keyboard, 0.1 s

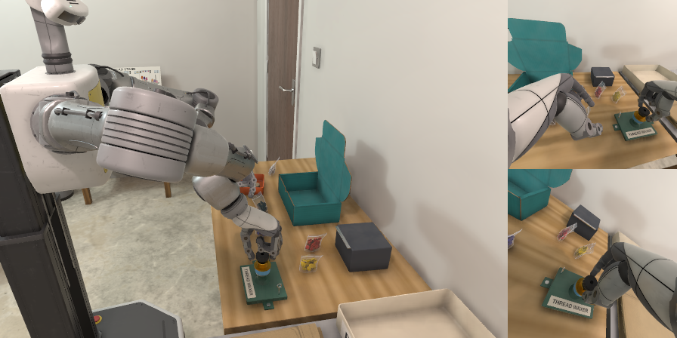R 16 542 668, -1 100 -1, 100 1 -2, 20, tips 14 25 134, 16 77 135, 7 46 77, -11 43 70. L -41 474 847, 16 78 -61, -97 0 -25, 24, tips 14 -23 134, 17 -79 135, 7 -47 80, -11 -44 71. Base. Camera 636, 0 42 91, 100 1 0

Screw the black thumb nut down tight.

R> q9 x2 thumb 1 2 0 index 0 -1 0 L> x1
